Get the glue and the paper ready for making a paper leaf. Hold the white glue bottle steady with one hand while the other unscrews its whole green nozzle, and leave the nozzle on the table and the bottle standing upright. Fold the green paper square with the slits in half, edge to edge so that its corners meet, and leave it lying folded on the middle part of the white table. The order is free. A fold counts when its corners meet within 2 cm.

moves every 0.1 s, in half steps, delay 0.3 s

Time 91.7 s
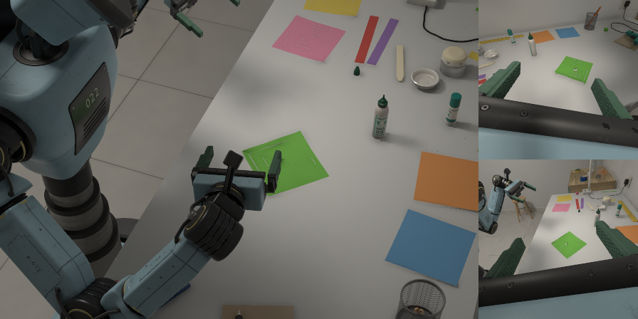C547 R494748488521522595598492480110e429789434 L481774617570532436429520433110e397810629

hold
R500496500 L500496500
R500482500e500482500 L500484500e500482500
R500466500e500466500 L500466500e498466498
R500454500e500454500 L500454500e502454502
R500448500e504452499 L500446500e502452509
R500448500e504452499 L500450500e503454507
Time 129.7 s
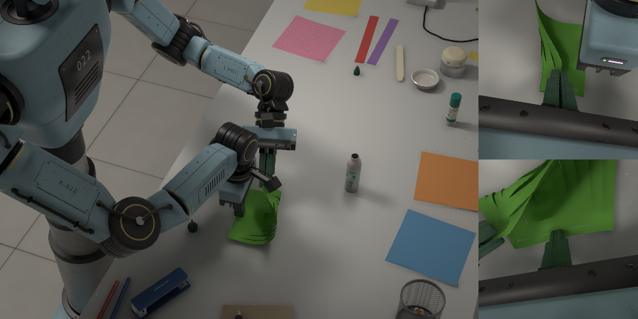C547 R490833522500600500469500405000e442771465 L502821530494568427407524530001e450791623

L481526508494504482500
L488524505
L496518500
L498514500500500500500
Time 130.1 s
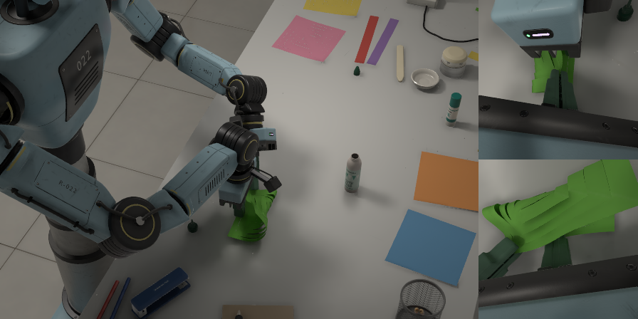C547 R490833522500600500469500405000e442771465 L496826532506563423417546531001e439791628

hold
hold
L498504500
L500496500
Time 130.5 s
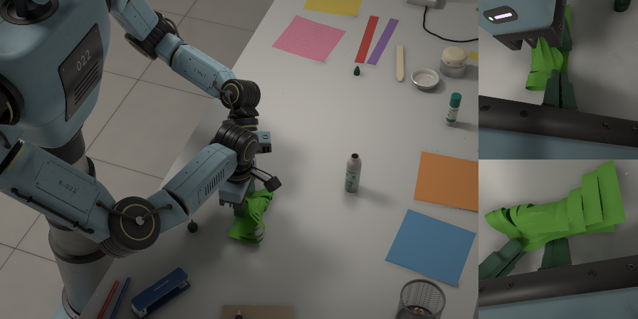C547 R490833522500600500469500405000e442771465 L495828533506562422417547531001e438791629

L508494501
L516496500
L512506501
R498500500500502500500 L504512502
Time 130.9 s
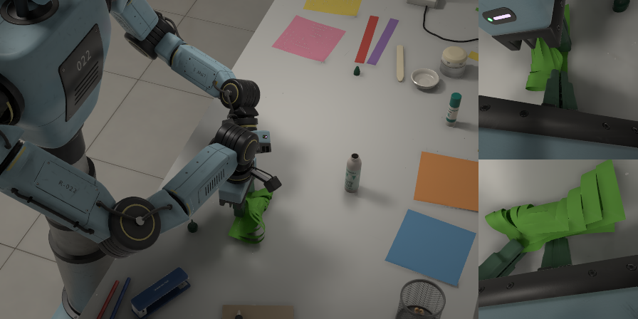C547 R490833522500600500469500405000e442771465 L495828533506562422417547531001e439791629

R494468501500514500500 L500508500
R492432503500526500500 L500508502
R500420504500532500500
R508428503500532502500
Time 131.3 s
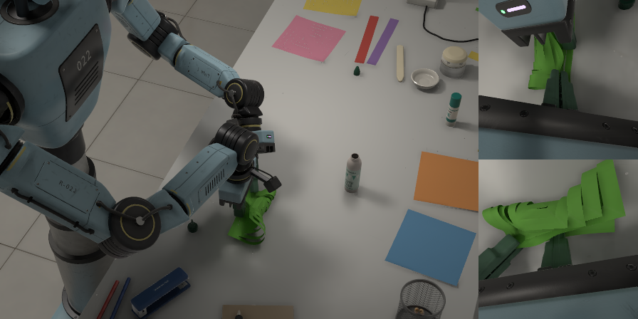C547 R489832522500600500467500406000e442771464 L497828533506562422417547531001e440791628

R520438502500532502500
R526448502500538500500
R520470502500564500500e511488511
R512490501500588500500e503500512
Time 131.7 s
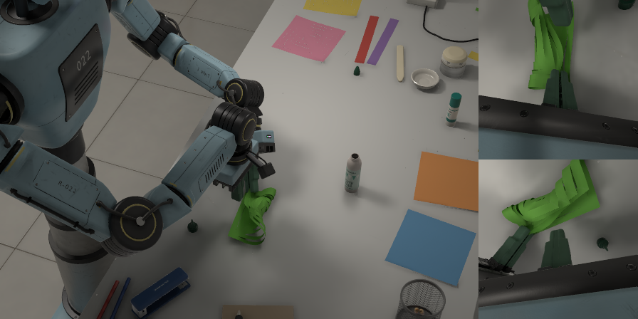C547 R490816523500600500446500416000e445766464 L497828533506562422417547531001e440791628

R524506504500576500500e504502524
R543516510500550500500
R553520511500536500500
R551522509500534500500
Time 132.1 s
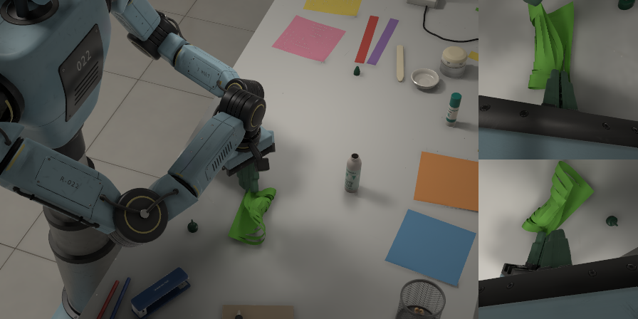C547 R494811523500600500412500453000e447765467 L497828533506562422417547531001e440791628

R537536507500534500500
R523554506500534500500
R509572505500536498500
R500576502500534498500
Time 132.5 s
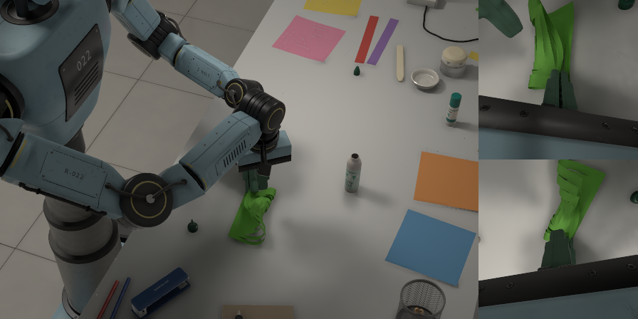C547 R505815526499600500402499480000e449763477 L497828533506562422417547531001e440791628

R498560500500520500500
R500538500
R500522500
R500508500 L500508500
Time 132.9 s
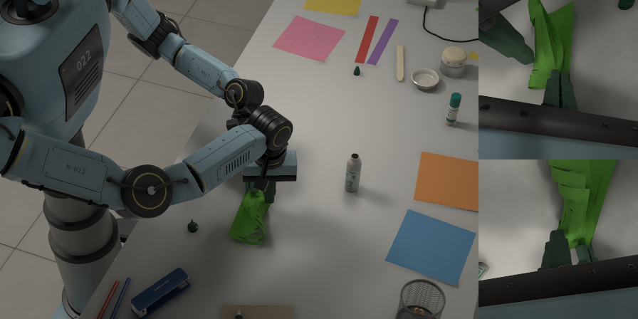C547 R506830526499600500400499505000e447767482 L497828533506562422417547531001e440791628

R500472498
R499440492
R494446474
R486482461500500500500
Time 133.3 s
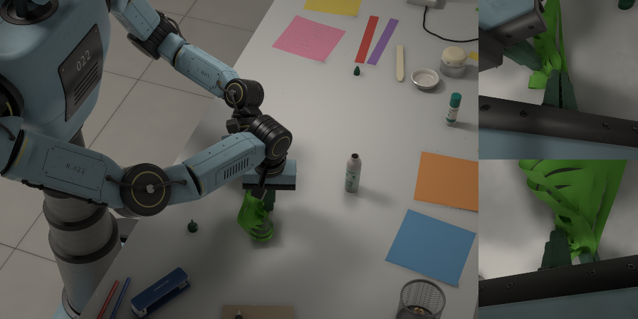C547 R506832526499600500400499506000e447767482 L497828533506562422417547531001e440791628

R491522469
R497546488
R500546500
R500532502
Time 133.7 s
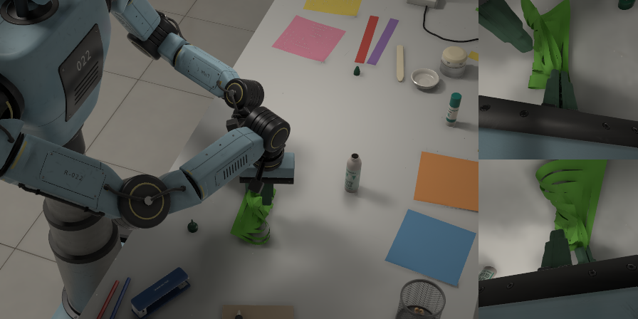C547 R504824521500600500400500506000e446768474 L497828533506562422417547531001e440791628

R500522500
R500508500500502500500
R500466496500514500500
R499430490500526500500
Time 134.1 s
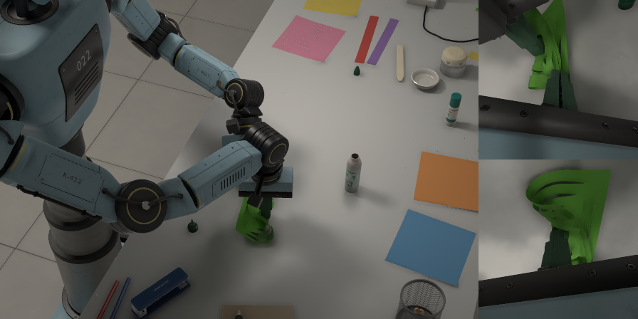C547 R504833520500600500400500506000e445769476 L497828533506562422417547531001e440791628

R497438472500534500500
R492480459500534500500
R493528469500522502500
R495556488
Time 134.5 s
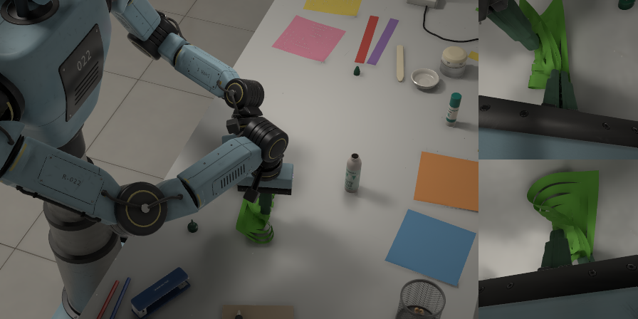C547 R504823519500600500402500519000e445768471 L497828533506562422417547531001e440791628

R496554500500500500500
R498536502
R500520500
R500514500
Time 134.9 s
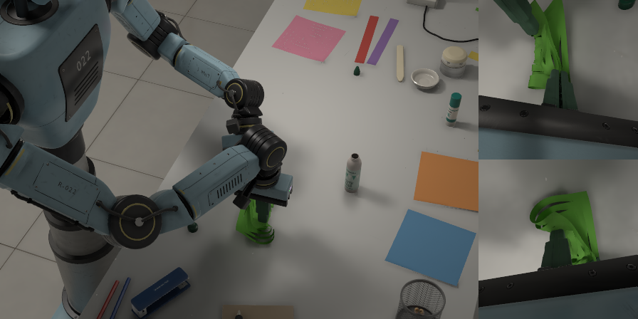C547 R502830514499600500405499532000e442772469 L497828533506562422417547531001e440791628

hold
hold
R502480500500492500500
R508450497500484500500
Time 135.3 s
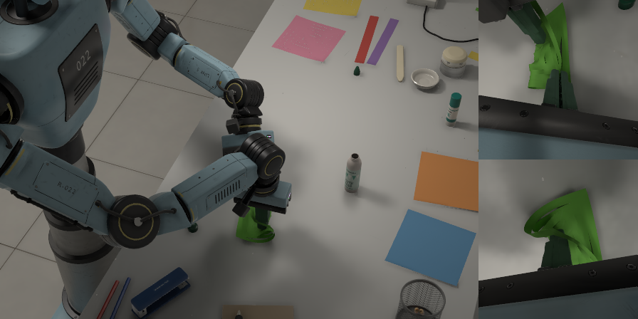C547 R502833514500600500405500531000e442772470 L497828533506562422417547531001e440791628

R521442492500482500500
R531454487500484502500
R537474482500488502500
R534492481500492500500
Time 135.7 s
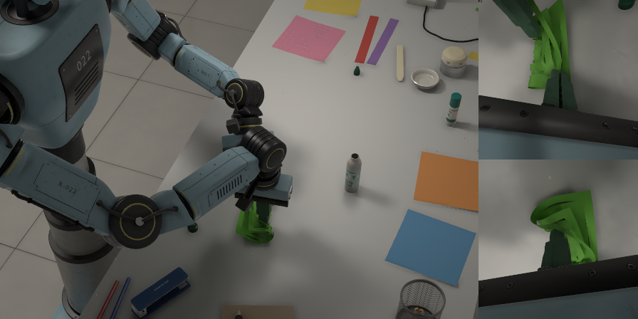C547 R504825513500600500403500523000e444769468 L497828533506562422417547531001e440791628

R519500486
R508500495
hold
hold
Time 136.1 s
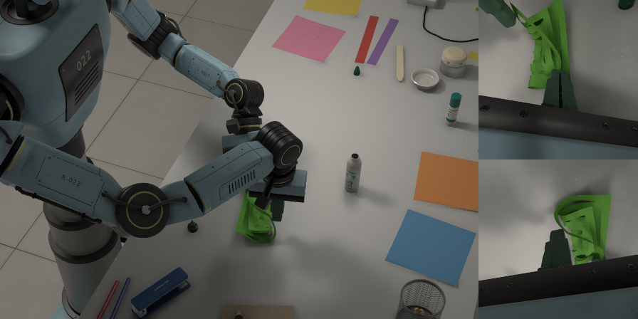C547 R511821510500600500401499516000e448764469 L497828533506562422417547531001e440791628

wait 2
R502502500
R511508493
R523512486500500500525
R525514484
R519512486
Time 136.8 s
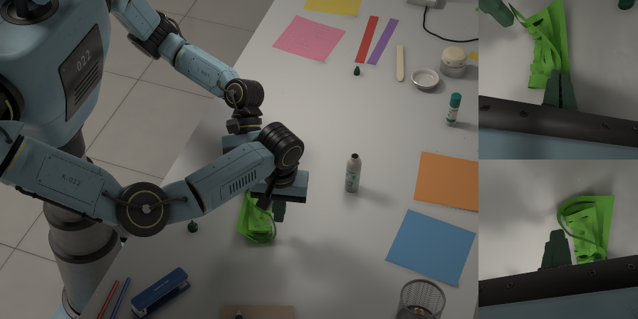C547 R511822509500600500401500516000e448764470 L497828533506562422417547531001e440791628

R499506490
R481502492
R471504491
R469508489e477528474
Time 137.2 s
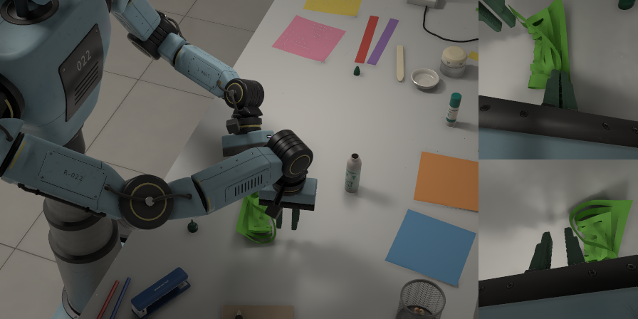C547 R515824506500600500401500516025e449762471 L497828533506562422417547531001e440791628

R471510489
R473512491
R475512494
R478512496
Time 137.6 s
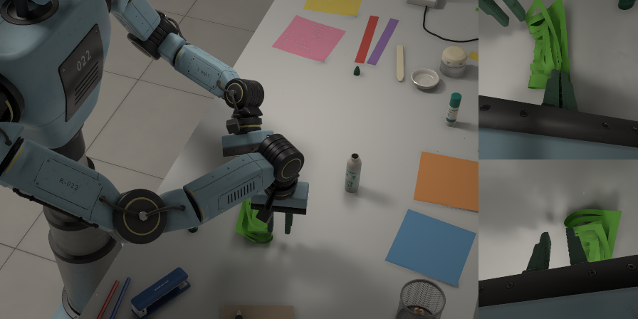C547 R509825504500600500401500516025e444768465 L497828533506562422417547531001e440791628

hold
R498504498
hold
hold
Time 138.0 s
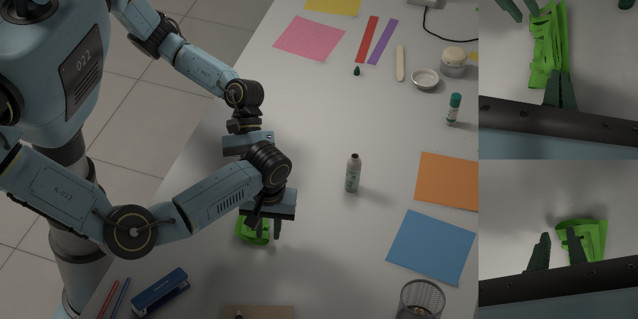C547 R504827503500600500401500516025e441771462 L497828533506562422417547531001e440791628

hold
R498500500
R494504503
R490510503
R488508503
R486506503
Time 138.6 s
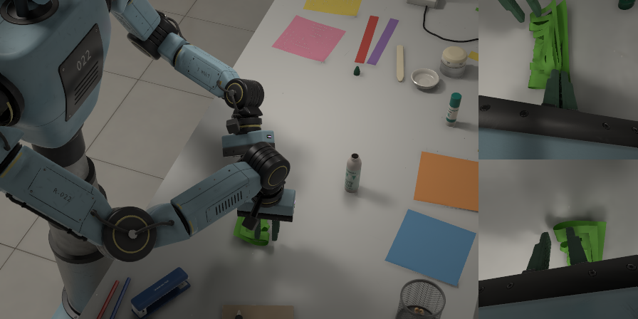C547 R504828503500600500401500516025e441771461 L497828533506562422417547531001e440791628

R486504503
R488504501
R492502501
hold
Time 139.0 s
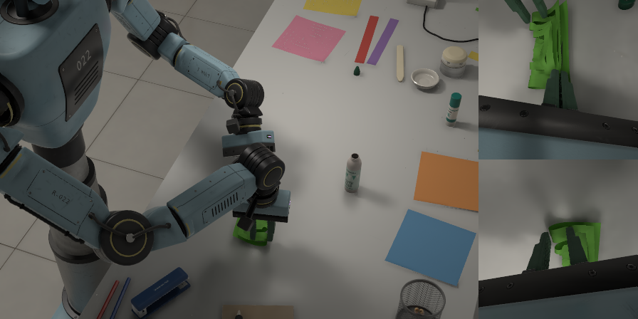C547 R501829504500600500401500516025e439773460 L497828533506562422417547531001e440791628

hold
hold
R496504500500500502500
R490506501500500504500
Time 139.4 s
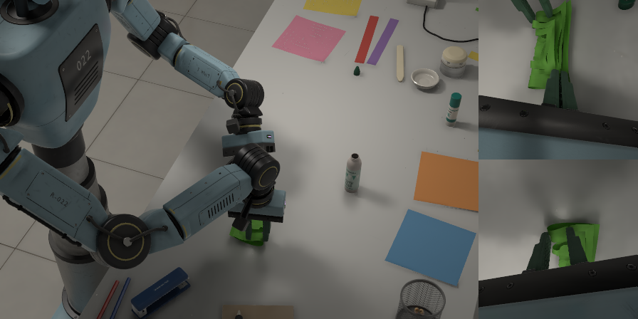C547 R499830504500600500401500516025e439773460 L497828533506562422417547531001e440791628

R488508501
R488508503
R492512503
R498516500
R500514500
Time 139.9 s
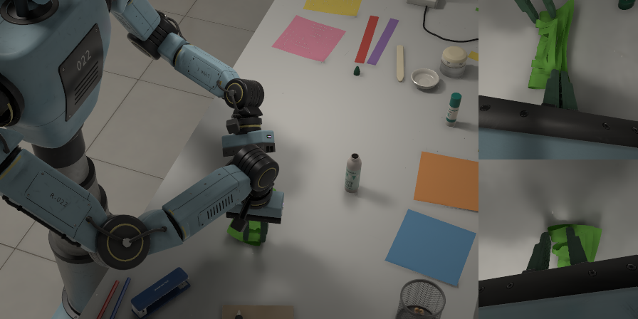C547 R497831504498600500401498516025e438774460 L497828533506562422417547531001e440791628

R500510500
R500510500
hold
hold
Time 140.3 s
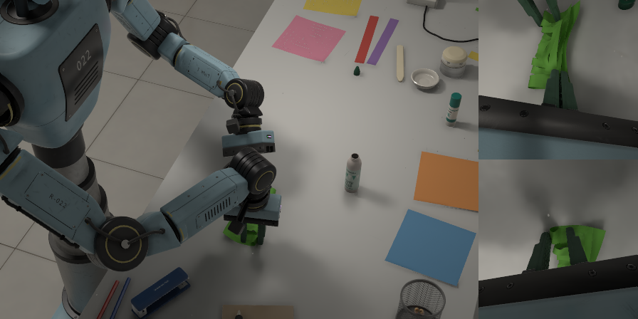C547 R497833504498600500401498516025e437775460 L497828533506562422417547531001e440791628

R504498500500500500506
R506488499
R506478499
R504474500
R504482498
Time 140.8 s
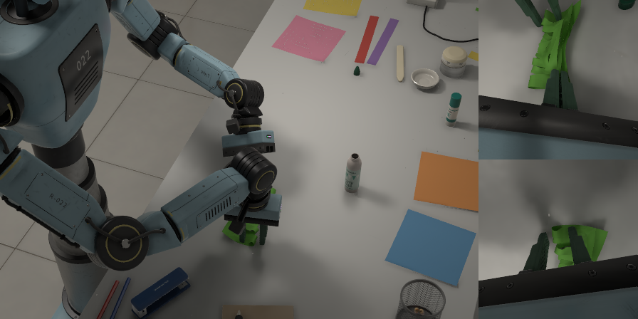C547 R497832504498600500401498516031e438774460 L497828533506562422417547531001e440791628

hold
hold
hold
R507486505500500498479
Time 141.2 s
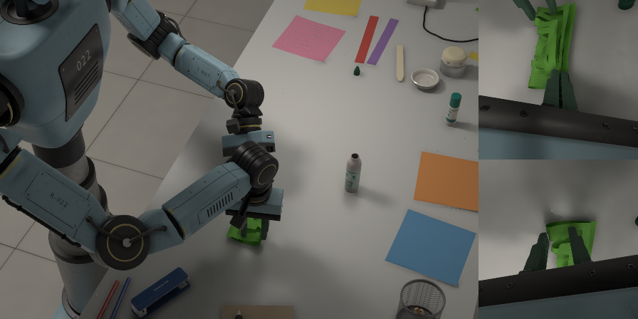C547 R498828504498600500401498516031e439773459 L497828533506562422417547531001e440791628

R511474513500500496469
R521482526
R526500536
R516522525
R505538510
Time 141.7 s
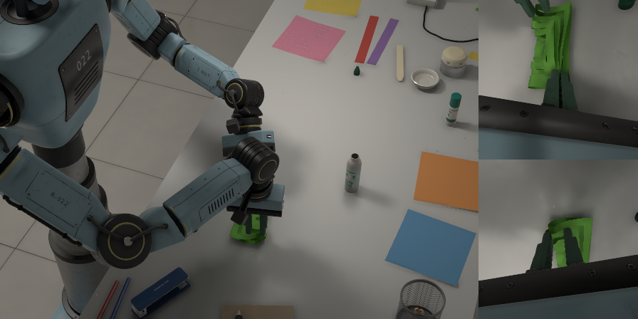C547 R499825506500600500401500516004e441772461 L497828533506562422417547531001e440791628

R500540500
R500530500
R500520500
hold
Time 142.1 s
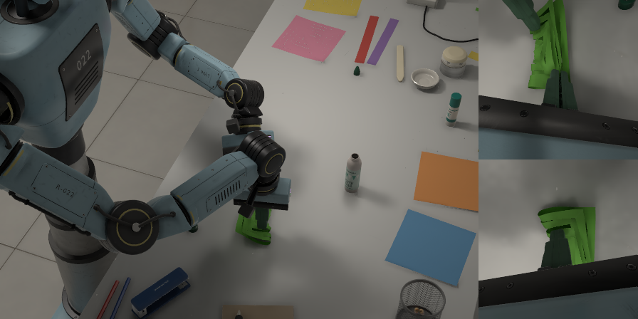C547 R502830510500600500401500516000e442772467 L497828533506562422417547531001e440791628

R500482496
R499458490
R498468474
R494496460
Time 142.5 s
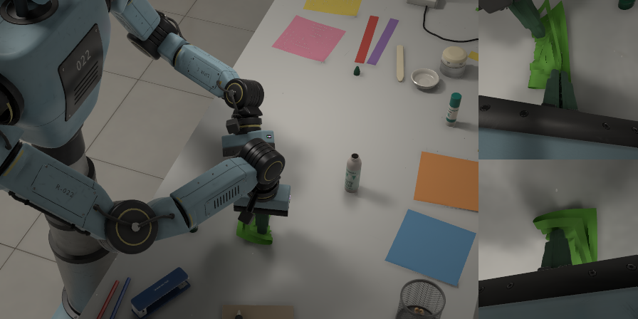C547 R502832510500600500401500516000e441772466 L497828533506562422417547531001e440791628

R495506470
hold
hold
hold
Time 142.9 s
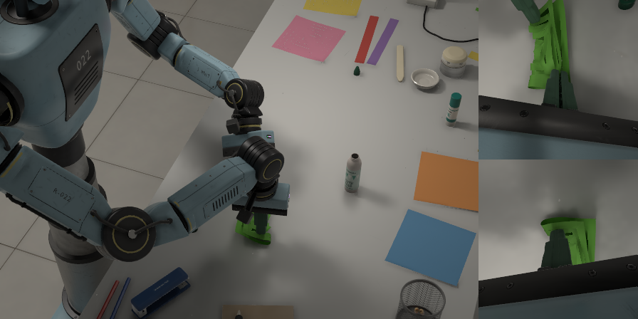C547 R501828504500600500401500516000e440772461 L497828533506562422417547531001e440791628

hold
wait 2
R502492498
R506486497
R518490496
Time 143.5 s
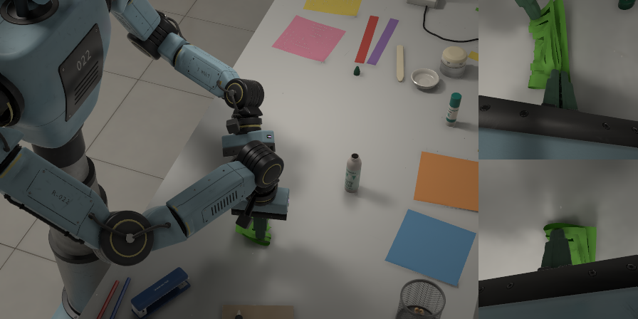C547 R501828504500600500401500516000e440772460 L497828533506562422417547531001e440791628

R528502497
R522518498
R508526499
R492522501
